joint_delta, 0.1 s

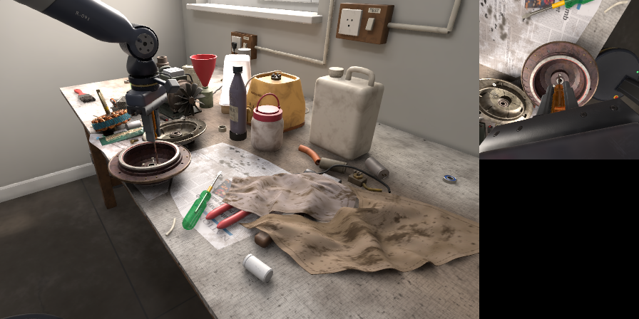R joints -1 50 73 0 57 -130, 587 10 129, 0 0 -100, -75 -66 0, 19. Torso joints 505. Base. Camera 356 -702 461, 50 71 -49, 82 -57 0

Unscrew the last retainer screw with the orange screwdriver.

R500502501502497210481 B500500500
